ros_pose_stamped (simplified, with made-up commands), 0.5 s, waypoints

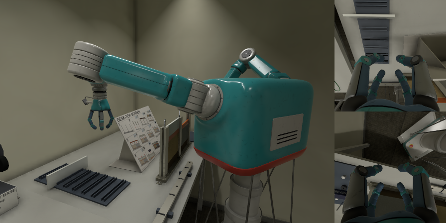R 382 -197 148, 0 0 -100, -16 99 0, 49, tips 0 -31 123, 32 0 123, 0 31 123, -31 0 123. L 426 483 243, -1 0 -100, 99 -13 -1, 38, tips 0 26 123, 26 0 123, 0 -26 123, -25 0 123. Base. Camera -404 637 477, 84 -51 -19, -51 -86 3
right_pose: {position: {x: 0.3816, y: -0.1973, z: 0.1476}, orientation: {x: -0.082, y: 0.997, z: 0.000, w: 0.002}}
right_gripper: {position: 0.0494}
right_thumb: {thumb_x: 0.0000, thumb_y: -0.0315, thumb_z: 0.1233}
right_index: {index_x: 0.0317, index_y: 0.0000, index_z: 0.1231}
right_middle: {middle_x: 0.0000, middle_y: 0.0314, middle_z: 0.1230}
right_ring: {ring_x: -0.0312, ring_y: 0.0000, ring_z: 0.1229}
left_pose: {position: {x: 0.4256, y: 0.4827, z: 0.2426}, orientation: {x: -0.751, y: -0.661, z: 0.005, w: 0.005}}
left_gripper: {position: 0.0383}
left_thumb: {thumb_x: 0.0000, thumb_y: 0.0260, thumb_z: 0.1229}
left_index: {index_x: 0.0258, index_y: 0.0000, index_z: 0.1230}
left_middle: {middle_x: 0.0000, middle_y: -0.0258, middle_z: 0.1228}
left_ring: {ring_x: -0.0253, ring_y: 0.0000, ring_z: 0.1231}
base: {forward: 0.0000, left: 0.0000, turn_left: 0.000}

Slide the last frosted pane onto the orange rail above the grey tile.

right_pose: {position: {x: 0.3817, y: -0.1972, z: 0.1475}, orientation: {x: -0.082, y: 0.997, z: -0.001, w: 0.001}}
right_thumb: {thumb_x: 0.0000, thumb_y: -0.0318, thumb_z: 0.1232}
right_index: {index_x: 0.0318, index_y: 0.0000, index_z: 0.1231}
right_middle: {middle_x: 0.0000, middle_y: 0.0315, middle_z: 0.1229}
right_ring: {ring_x: -0.0313, ring_y: 0.0000, ring_z: 0.1228}
left_pose: {position: {x: 0.4643, y: 0.6214, z: 0.1006}, orientation: {x: -0.755, y: -0.656, z: -0.001, w: 0.002}}
left_gripper: {position: 0.0384}
left_index: {index_x: 0.0259, index_y: 0.0000, index_z: 0.1230}
left_middle: {middle_x: 0.0000, middle_y: -0.0259, middle_z: 0.1227}
left_ring: {ring_x: -0.0253, ring_y: 0.0000, ring_z: 0.1230}
